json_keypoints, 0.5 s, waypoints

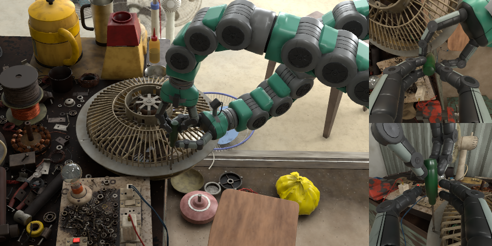R 787 242 183, 64 76 3, 76 -64 3, 30, tips 0 -24 145, 12 23 147, -12 23 146. L 788 247 225, 8 0 -100, -99 -11 -8, 11, tips 0 14 144, 12 -15 146, -12 -13 146. Camera 435 1195 1163, 24 -70 -67, -94 -35 3
{"right": {"points": [709.8, 150.6, 178.7, 767.9, 258.6, 181.7, 806.2, 226.2, 183.3], "thumb": [0.0, -24.2, 145.3], "index": [11.5, 23.2, 146.5], "middle": [-11.5, 23.0, 146.3]}, "left": {"points": [777.5, 246.3, 344.8, 772.2, 245.2, 224.0, 803.0, 248.5, 226.6], "thumb": [0.0, 14.5, 144.3], "index": [11.5, -14.8, 146.4], "middle": [-11.5, -12.6, 145.6]}}

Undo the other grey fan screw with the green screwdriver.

{"right": {"points": [709.8, 150.8, 179.8, 767.9, 258.7, 182.7, 806.1, 226.4, 184.3], "thumb": [0.0, -24.3, 145.3], "index": [11.5, 22.9, 146.4], "middle": [-11.5, 22.5, 146.2]}, "left": {"points": [782.1, 239.6, 345.1, 785.6, 234.9, 224.8, 791.6, 254.3, 225.9], "thumb": [0.0, -10.9, 130.7], "index": [11.5, 8.0, 136.5], "middle": [-11.5, 6.3, 136.8]}}
